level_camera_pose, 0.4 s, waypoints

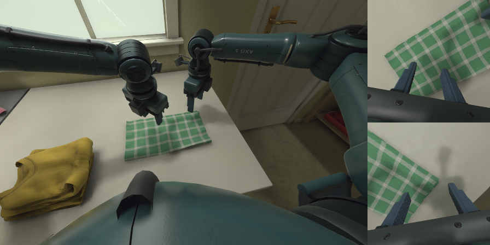R 45 352 415, -1 100 5, 48 -4 87, 72. L -102 328 315, -3 97 23, 85 15 -50, 46. Base. Head -14 48. Camera 1224, 0 75 66, 100 0 0
R511588354499600505548496587072 L475582329497597523585515450046 B500500500 E500500

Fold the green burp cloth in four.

R510589355497599510582496558072 L494584323493592538598513487046
